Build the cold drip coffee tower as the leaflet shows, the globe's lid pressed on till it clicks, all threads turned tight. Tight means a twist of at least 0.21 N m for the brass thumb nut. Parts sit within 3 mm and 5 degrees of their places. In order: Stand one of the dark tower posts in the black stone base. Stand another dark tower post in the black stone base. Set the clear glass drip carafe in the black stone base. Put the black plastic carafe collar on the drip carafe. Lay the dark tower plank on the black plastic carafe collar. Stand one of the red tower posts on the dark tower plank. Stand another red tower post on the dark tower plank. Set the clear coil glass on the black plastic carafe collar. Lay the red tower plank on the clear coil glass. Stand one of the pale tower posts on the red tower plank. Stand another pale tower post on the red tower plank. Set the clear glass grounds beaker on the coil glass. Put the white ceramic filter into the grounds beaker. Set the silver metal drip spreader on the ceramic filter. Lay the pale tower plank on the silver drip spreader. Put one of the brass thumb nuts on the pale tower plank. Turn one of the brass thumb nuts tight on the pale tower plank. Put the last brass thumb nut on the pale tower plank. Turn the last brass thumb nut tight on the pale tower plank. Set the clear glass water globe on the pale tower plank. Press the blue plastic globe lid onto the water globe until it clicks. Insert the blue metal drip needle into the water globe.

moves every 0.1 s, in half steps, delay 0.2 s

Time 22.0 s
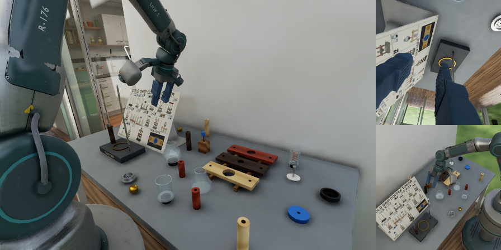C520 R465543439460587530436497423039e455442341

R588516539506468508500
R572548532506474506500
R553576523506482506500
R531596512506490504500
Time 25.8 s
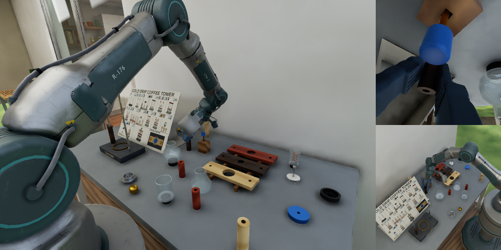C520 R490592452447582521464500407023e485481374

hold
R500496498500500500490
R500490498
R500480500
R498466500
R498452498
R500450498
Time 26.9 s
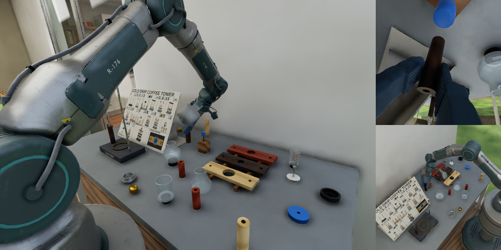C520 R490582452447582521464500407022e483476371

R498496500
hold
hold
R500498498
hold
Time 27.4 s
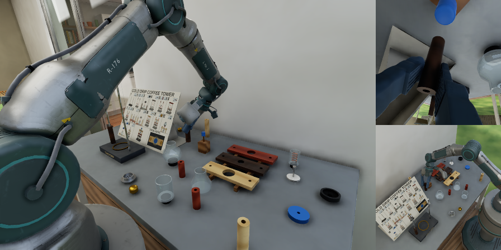C520 R490581452446582521464500407022e482475371

hold
R498478498
R496454498
R492422496
R484402497
R474390495
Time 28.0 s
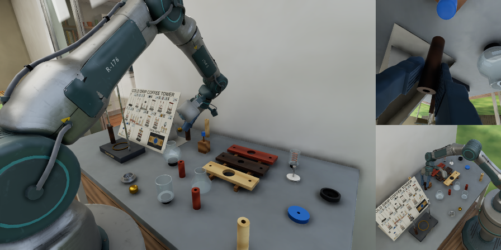C520 R490577452447582521464500407022e482473370

R462390494
R450394493
R440398493
R431404492500500500500
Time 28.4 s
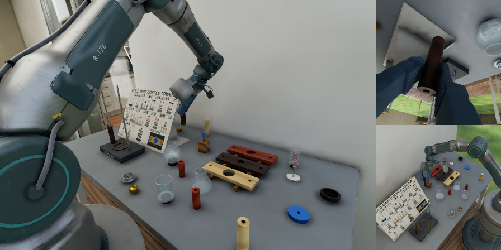C520 R485556451447582521464500407022e475463363

R423412490
R415418488
R411424489
R409426489
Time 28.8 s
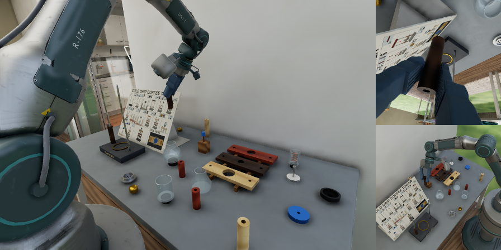C520 R471537450447582521464500407022e465452355

R409426489
R409426487
R409426487
R409430487
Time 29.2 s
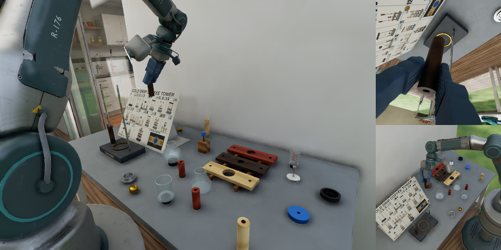C520 R453521448447582521464500407022e455445347

R411434489
R415444488
R423458488
R445484491
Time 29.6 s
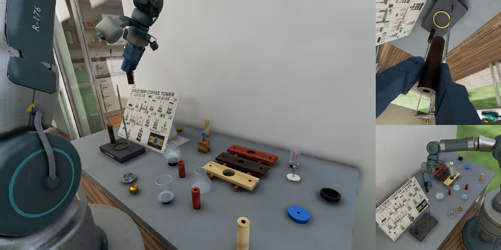C520 R434508446447582520464500407022e447441340

R468504494
R488510497
hold
hold
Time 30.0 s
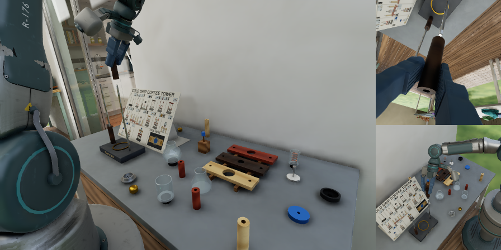C520 R422504444447582520464500407022e443439337

R502496496
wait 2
R502496496
R504496496
hold
R502498496
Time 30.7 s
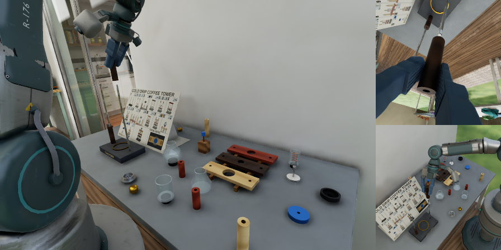C520 R421504444447582520464499407022e443439337

hold
hold
R500498498
R500504498502500500500
R500508498
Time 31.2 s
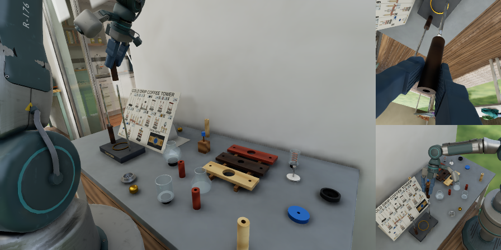C520 R422504444447582520464499407022e443439337

R500508496
R502508496
R502508496
R502508498
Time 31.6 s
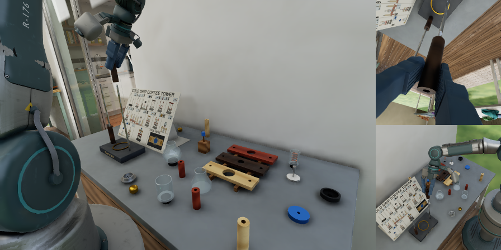C520 R421506444447582521464500407022e443439337

R500508498
R500508498
R500508496
R502508496
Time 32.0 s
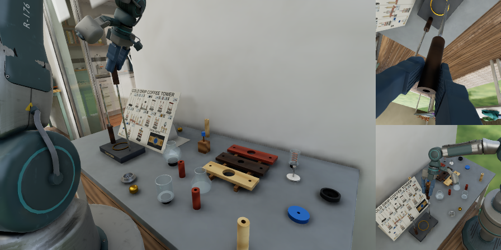C520 R422508444447582521464500407022e443439337

R502508496
R500506498
R500506496
R500508496
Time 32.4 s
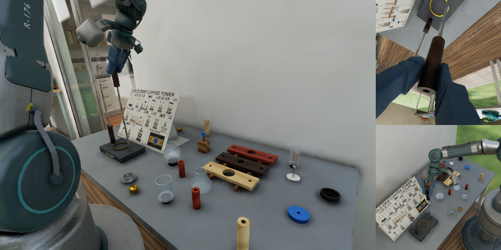C520 R422511444447582521464500407022e443439338

R502508496
R500496496
hold
R500496498
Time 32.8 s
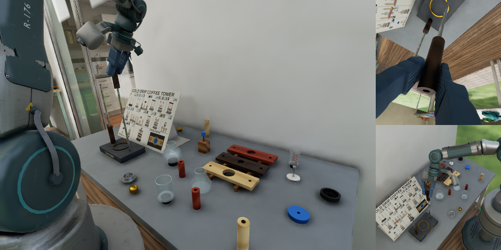C520 R421512444447582521464501407022e443439338

hold
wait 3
R502496496
R502494496
hold
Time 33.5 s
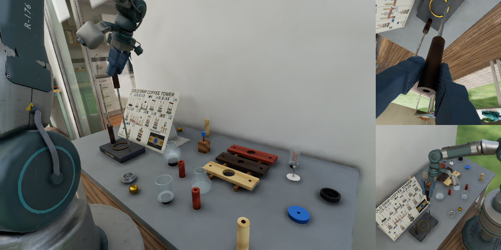C520 R421512444447582521464500407022e443439338

R502498498
R502502498
R502504498
R500506496
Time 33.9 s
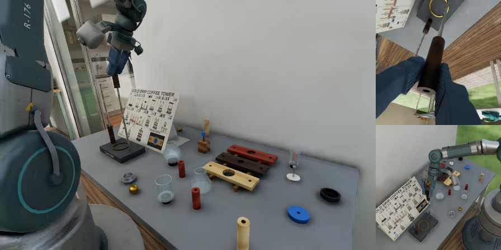C520 R422512444447582521464500407022e443439338

R500504496
hold
R502498498
hold
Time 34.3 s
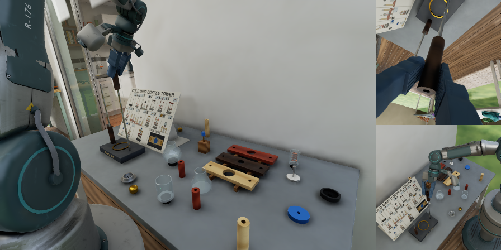C520 R422513444447582521464500407022e443440338

hold
R500514496
R500534496
R500554496
R502564496
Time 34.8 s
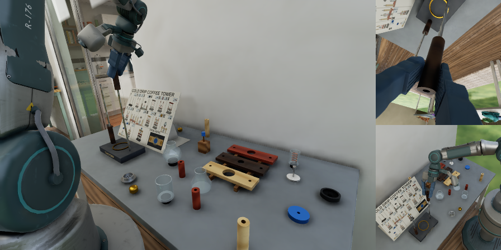C520 R422514444447582521464500407022e444440338

R502572496
R500572496
R500572496
R500572496
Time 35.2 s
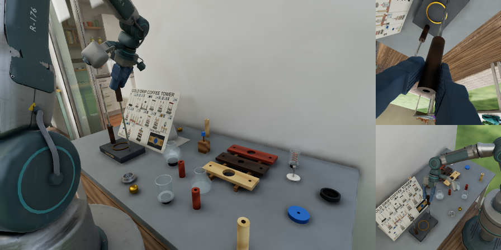C520 R422528444447582521464500407022e444441342

R500572496
R500572496
R502572496
R500572496
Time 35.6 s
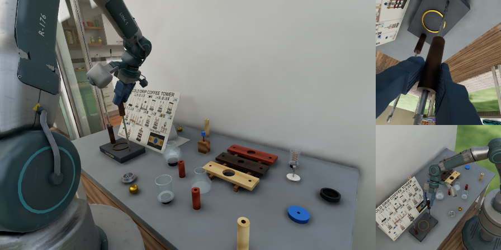C520 R422543444447582521464500407022e445444348

R500572494
R500570494
R500572494
R500572494
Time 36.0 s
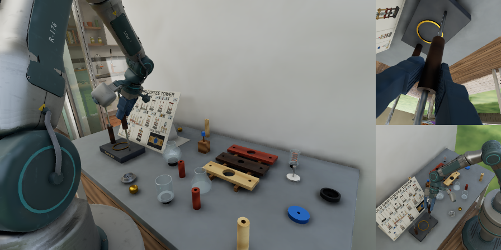C520 R422559444447582521463500407022e446448355

R500572494
R500568494
R500554494
R500538494
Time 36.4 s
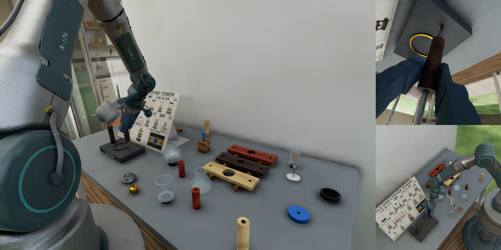C520 R422574445447582521463500407022e447454363

R500524494
R500514494
hold
R500500494
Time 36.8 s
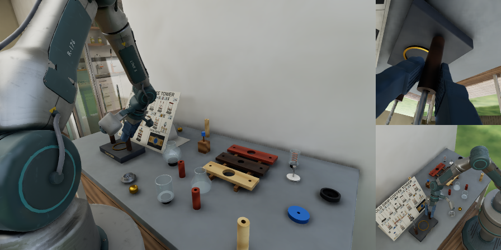C520 R422584445447582521463500407022e448458368

hold
hold
R500498492500498500505
R500498492500498500513
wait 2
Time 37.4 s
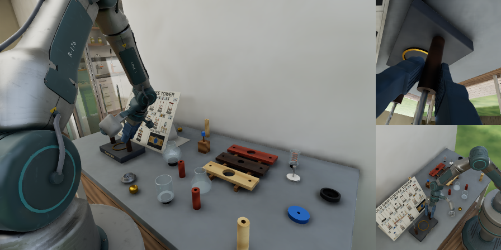C520 R422585445447582521464501407022e448459369

hold
hold
hold
hold
hold
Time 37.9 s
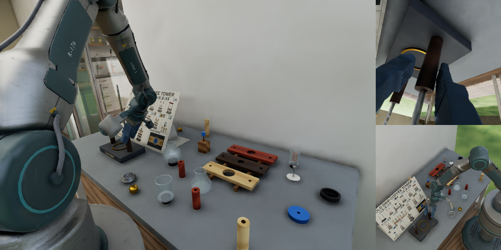C520 R422585444447582521464500407036e448459369

R508482494
R519468487
R541450476500502500500
R558446465496504498503
R574452452492510494500
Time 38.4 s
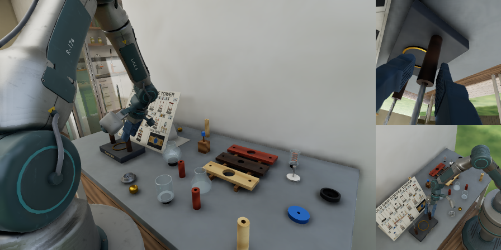C520 R424581442447582521464501407036e448457367

R579470442485516491503
R581486432481522489500
R582498428479526487503
R582502426477528485500
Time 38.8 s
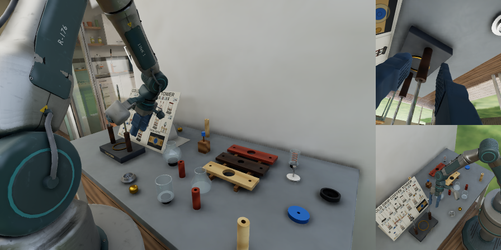C520 R439573432452586520456496410040e453450356

R582504426479528483500
R582502426479528483500
R582504424481528481505
R582502426481528481500
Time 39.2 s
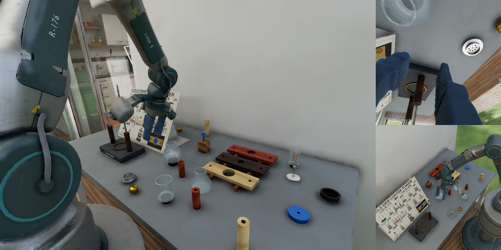C520 R456574418464592515439489422043e456445348

R580502426483530481503
R582504426483530481500
R582504426485530481500
R582506426487530481500
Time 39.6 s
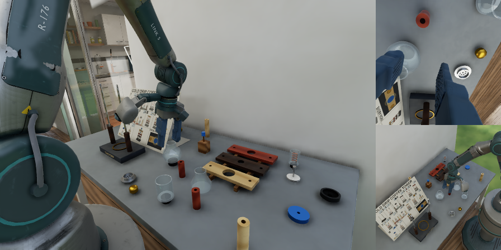C520 R473574403478597509422488438051e457442340

R580510428487530479504
R574520430489528481500
R567528440491526482500
R546530458493518486500
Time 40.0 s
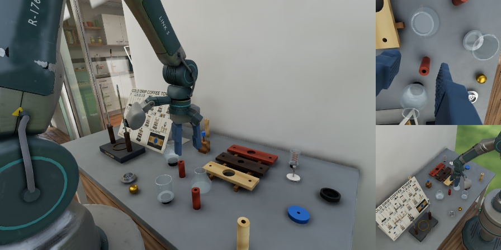C520 R490576388492600504410494457055e460440334

R525530477496510492500
R507518490498504496500
R502506496
hold
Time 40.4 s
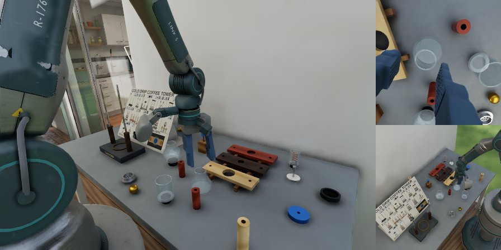C520 R498583380499600501405499468055e464441334

hold
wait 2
R498500500
R498500502
hold
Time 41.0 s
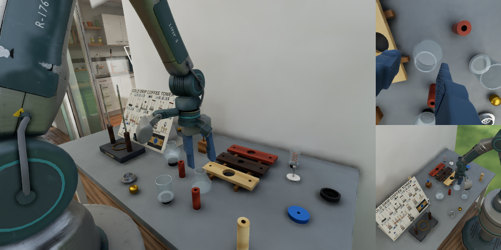C520 R498583380500600500405500468055e464442335

hold
hold
R498512498
R500528498
R500538500
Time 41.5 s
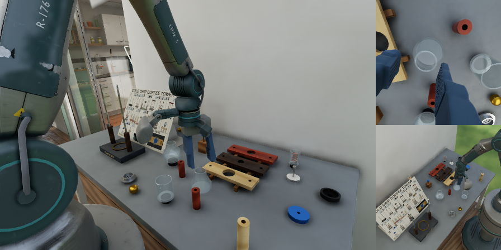C520 R498583381500600500405500468055e464442335

R500538500
R500530498
R502522498
R502510498
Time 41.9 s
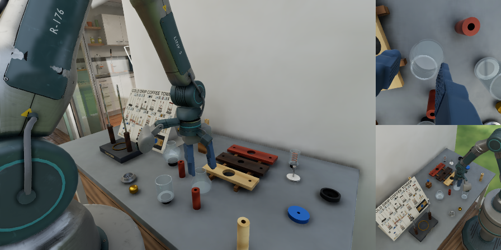C520 R498591381500600500405500468055e468445340

R500502500
hold
R498498498500500500479
hold
hold
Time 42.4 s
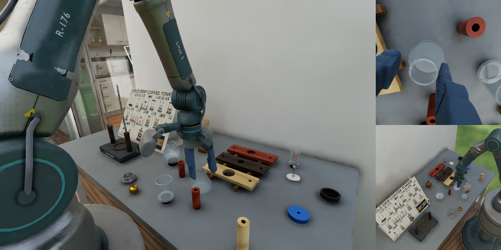C520 R499594381500600500405500468055e470447342

hold
hold
hold
R500496500500500500493
R500496500500500500504
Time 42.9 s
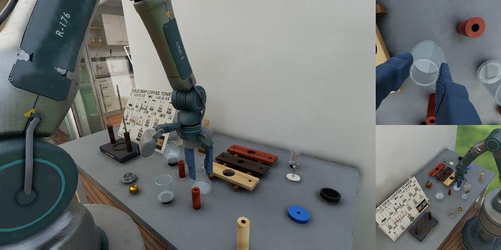C520 R499594381500600500405500468039e470447342

hold
R498486498
R498474498
R500458498
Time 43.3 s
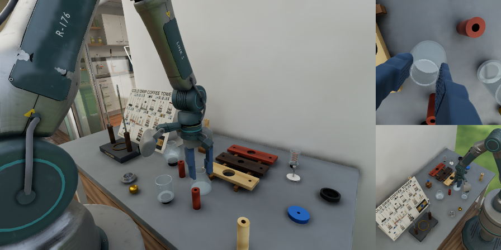C520 R499594381499600500405499468039e470447342

R500452498
R500454500
R498466500
R498482500
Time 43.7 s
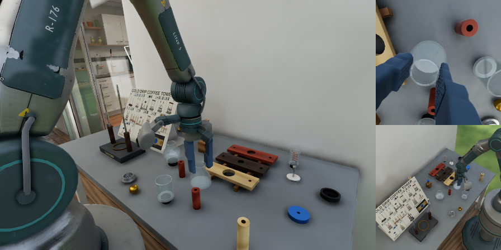C520 R499587381499600500405499468039e466443338

hold
R500498498
hold
hold
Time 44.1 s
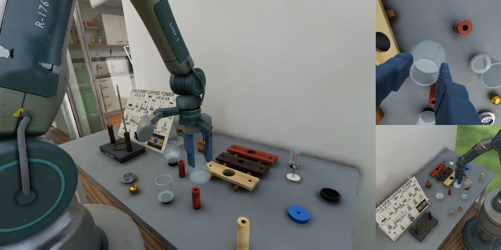C520 R499582381499600500405499468039e464442335

hold
R498478500
R498454502
R494424508500500498500
R491406518
